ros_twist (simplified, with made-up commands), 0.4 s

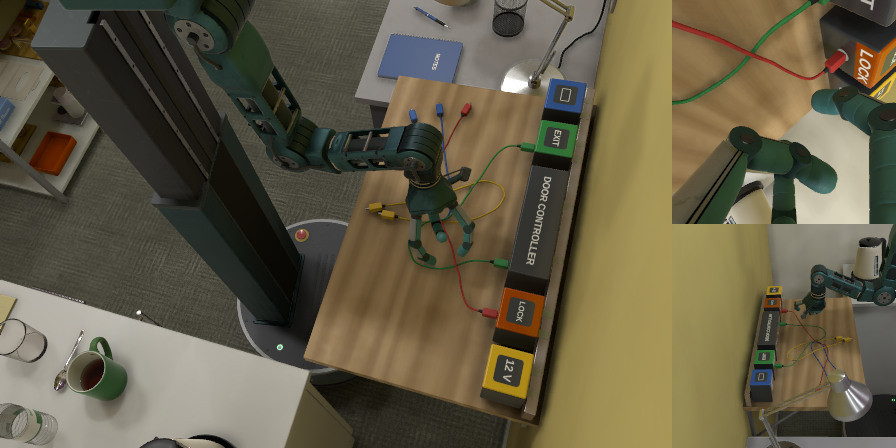R 425 -145 100, 28 -60 -75, 25 -71 66, 47, tips 0 29 106, 29 17 152, -28 16 152. Base. Camera 467 -626 1207, -21 41 -89, 98 15 -16

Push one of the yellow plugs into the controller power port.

twist: {linear: {x: -0.061, y: 0.097, z: 0.000}, angular: {x: 0.05, y: -0.03, z: -0.71}}
gripper: {position: 0.048}
thumb: {thumb_x: 0.000, thumb_y: 0.000, thumb_z: 0.000}
index: {index_x: 0.000, index_y: 0.000, index_z: 0.000}
middle: {middle_x: 0.000, middle_y: 0.000, middle_z: 0.000}
cmd_vel: {linear: {x: 0.000, y: 0.000}, angular: {z: 0.000}}
